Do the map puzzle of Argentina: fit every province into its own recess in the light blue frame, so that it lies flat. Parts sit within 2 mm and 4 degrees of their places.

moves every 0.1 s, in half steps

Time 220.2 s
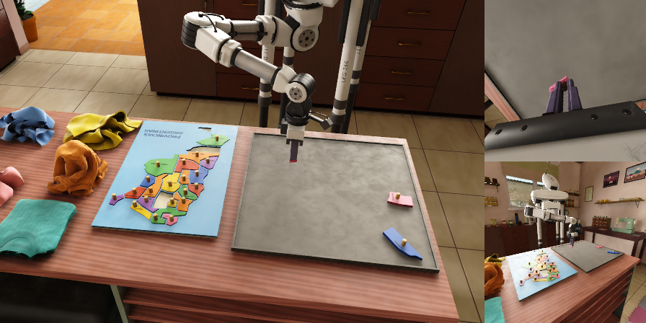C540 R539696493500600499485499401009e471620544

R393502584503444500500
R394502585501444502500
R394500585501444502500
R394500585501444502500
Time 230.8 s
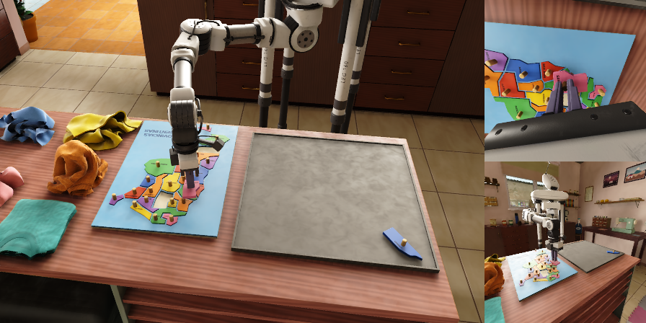C540 R464696461501600501515501401009e468627550

R409506500500524503500
R429514499500518503500
R453528500498512501500
R472538500500506500500
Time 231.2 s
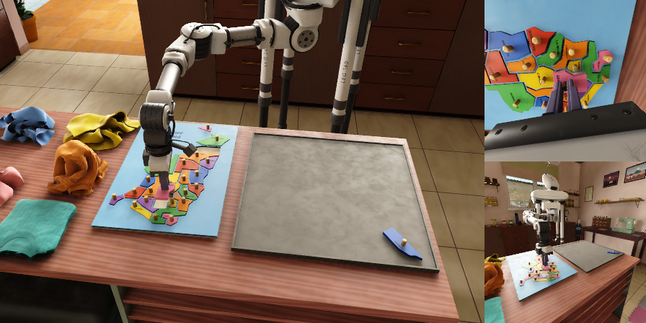C540 R448699461500600501502501400009e468630548

R487536500
R496524498
R500512500
hold
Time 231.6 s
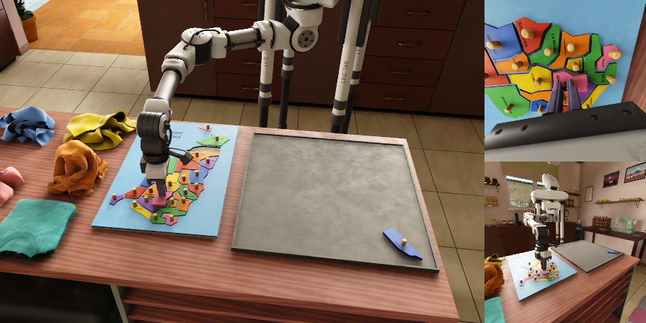C540 R447705461500600501501501400009e469633547

hold
hold
R500502500500502500500
R500506500
R500510500
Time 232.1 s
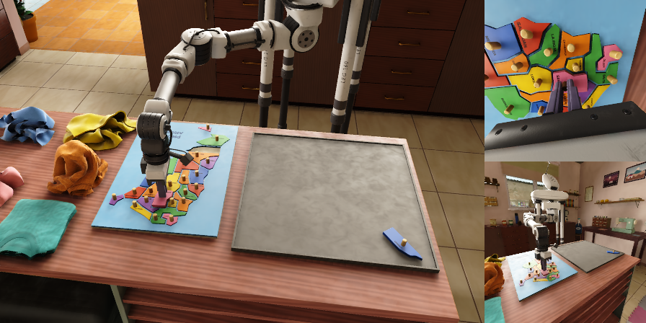C540 R447705461500600501500501400009e469633547

R500510500
R500506500
hold
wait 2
R500504500
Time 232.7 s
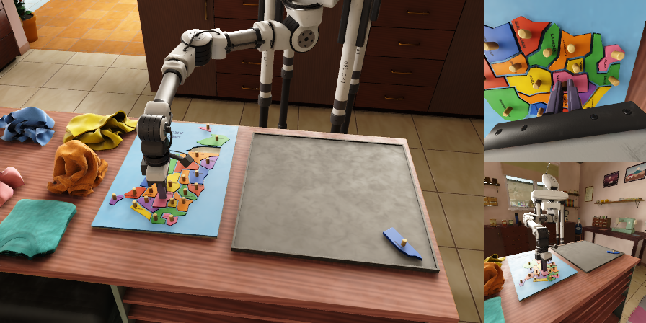C540 R447707461500600501500501400009e469634547

R500506500500500500519
R500506500
hold
hold
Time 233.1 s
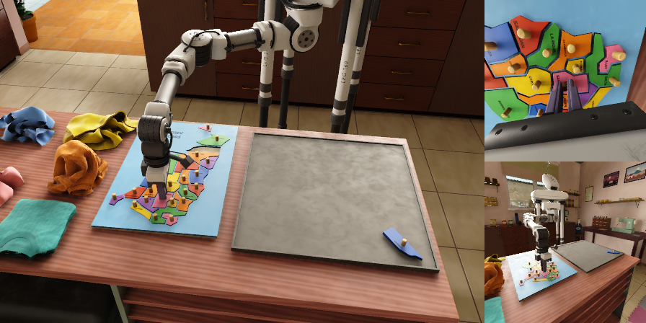C540 R447707461500600501500501400016e469634547

hold
hold
hold
hold
R509478498
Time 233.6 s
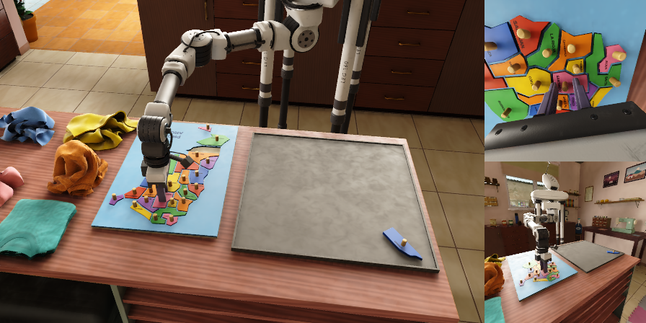C540 R447708461500600501500501400028e469635547

R520456496
R544448487
R570460481
R598478471
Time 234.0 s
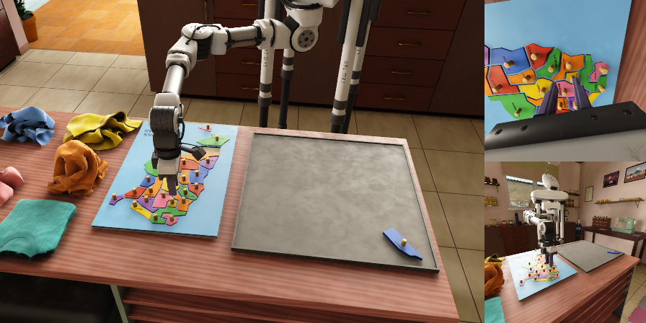C540 R458698458500600501500501400028e469629547

R614490468
R624498465
R625500466
R627500465
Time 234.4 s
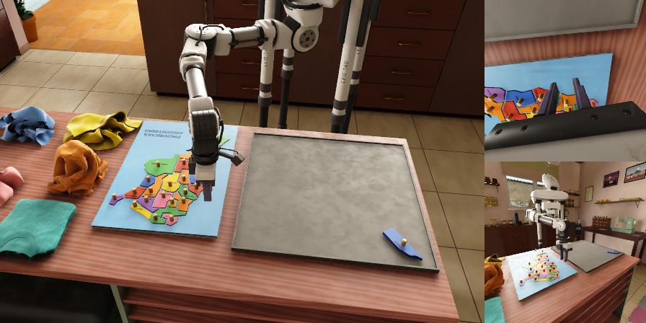C540 R483698451500600501500501400028e472627540

R627500465
R626500464
R626502464
R626500464
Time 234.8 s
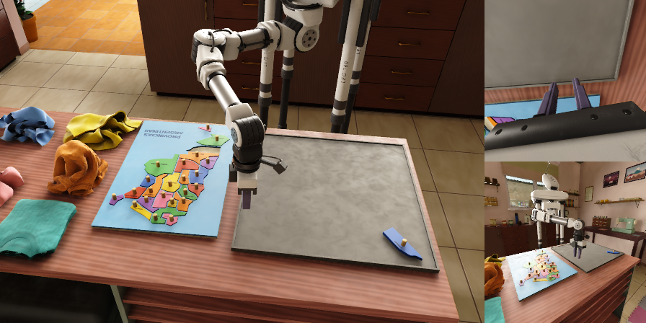C540 R505698444500600501500501400028e479626529

R625500466
R625500466
R624500465
R626500464
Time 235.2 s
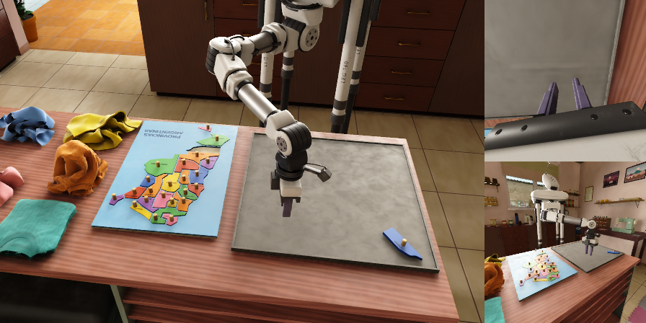C540 R534698436500600501500501400028e491627516

R627500465
R625500466
R624500465497500500500
R624500465
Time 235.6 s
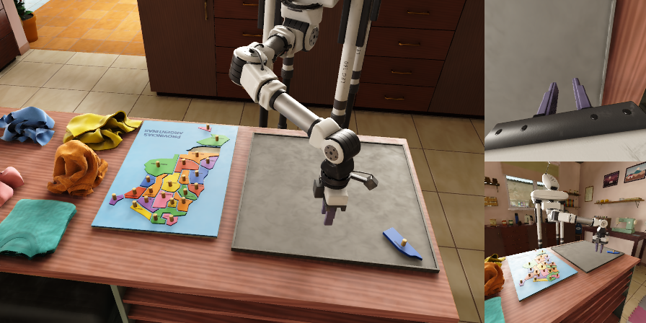C540 R560698429500600501500501400028e507628503

R626500464
R626500464
R624500465
R615500467
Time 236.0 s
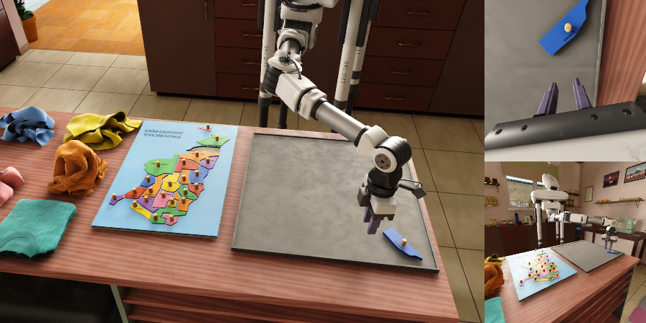C540 R586698421499600501500501400028e530630494

R605502470
R586506475
R569512480
R545514486
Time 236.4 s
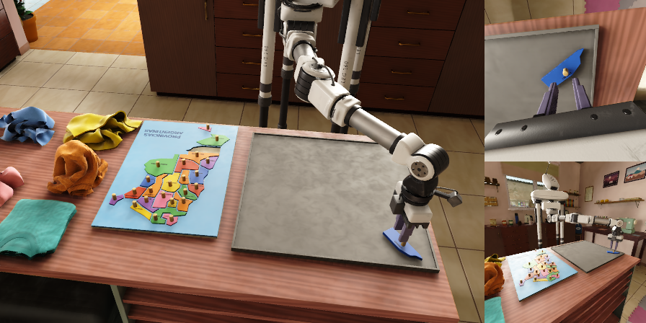C540 R602699416499600501500501400028e551633491

R528512493
R510506497
hold
hold
R500514497
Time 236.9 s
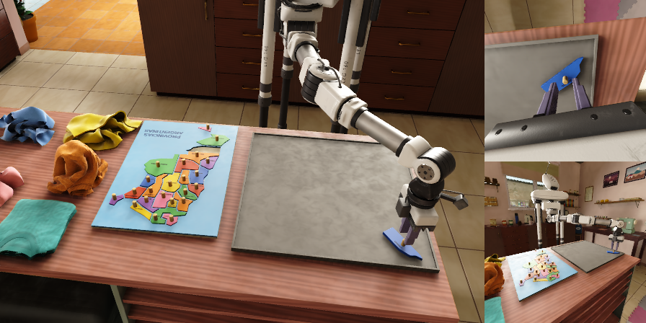C540 R605701416499600500500500400028e556635491

R502526499
R502530499
R500522500500500500472
R500514500
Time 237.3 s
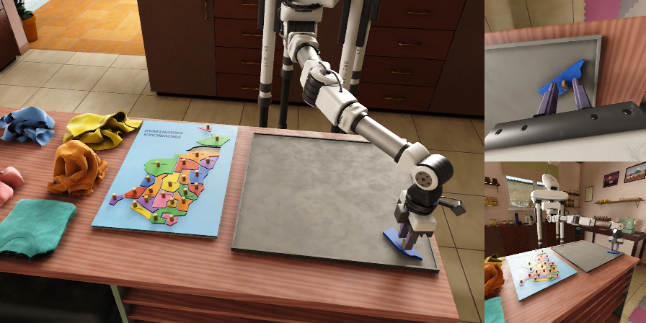C540 R605706416499600500500500400028e557637491

R500508500
hold
R500502500
hold
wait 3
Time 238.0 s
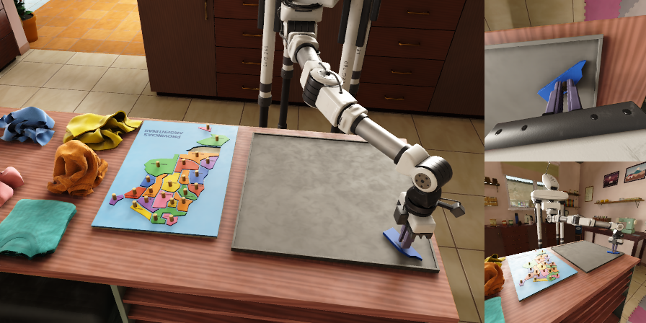C540 R605707415499600500500500400009e557638491

R494480505500502500500
R485458513500508500500
R462448526500518500500
R440456544502526499500
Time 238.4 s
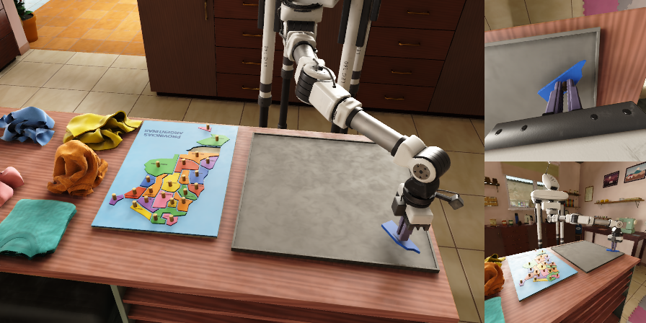C540 R602700418499600500494500400009e549633491

R416474562502536499500
R401488574502544499500
R393496581503548500500
R393500584503550500500
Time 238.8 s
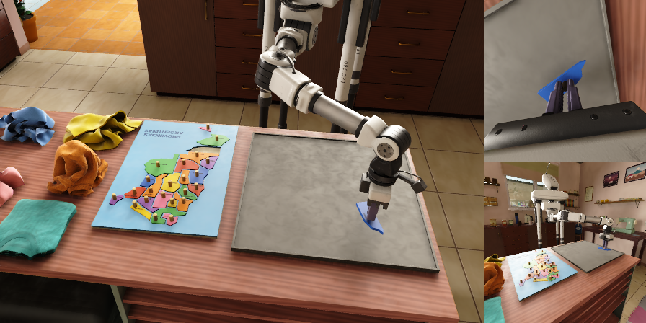C540 R583696432500600500466500406009e521627497

R393502584503550500500
R391502582502548499500
R390500581503548500500
R391500582501550502500
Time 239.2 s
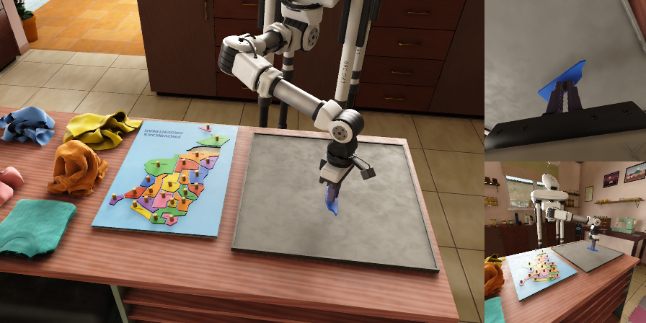C540 R561696449500600500436500423009e497622511

R391500582501550502500
R391500582502548499500e413490595
R393500581502548499500e421488602
R393502581500548500500e432484606
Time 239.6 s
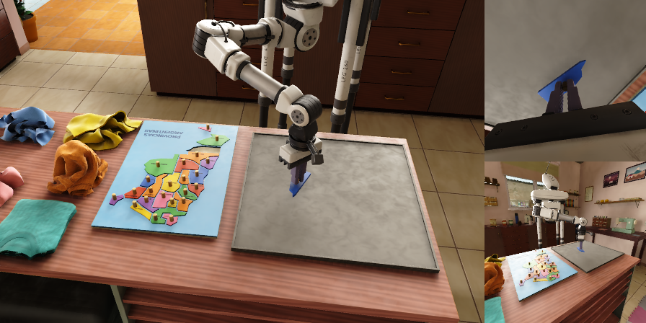C540 R542696464500600500416500445009e479619531

R393502581501548502500e440482612
R392500579501548502500
R392500579502548499500
R394500580500548500500
